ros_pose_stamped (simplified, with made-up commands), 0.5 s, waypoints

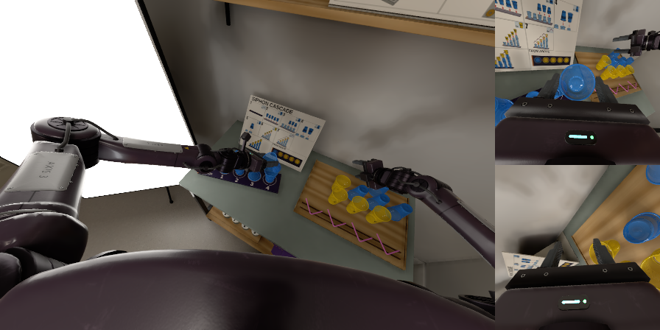R 580 -457 929, 69 11 -71, -64 -36 -68, 60. L 537 -46 1014, 46 -73 -50, -70 -65 31, 68. Base. Camera 127 5 1562, 56 5 -83, 9 -100 0
right_pose: {position: {x: 0.5797, y: -0.4568, z: 0.9291}, orientation: {x: -0.775, y: 0.506, z: -0.281, w: 0.253}}
right_gripper: {position: 0.0603}
left_pose: {position: {x: 0.5366, y: -0.0460, z: 1.0135}, orientation: {x: 0.821, y: -0.276, z: 0.387, w: 0.318}}
left_gripper: {position: 0.0682}
base: {forward: 0.0000, left: 0.0000, turn_left: 0.000}

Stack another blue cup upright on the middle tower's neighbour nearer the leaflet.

right_pose: {position: {x: 0.5665, y: -0.5737, z: 0.9053}, orientation: {x: -0.810, y: 0.513, z: -0.281, w: -0.046}}
left_pose: {position: {x: 0.5271, y: -0.0076, z: 0.9934}, orientation: {x: 0.915, y: -0.219, z: 0.316, w: 0.126}}
left_gripper: {position: 0.0674}
base: {forward: 0.0000, left: -0.0002, turn_left: 0.000}
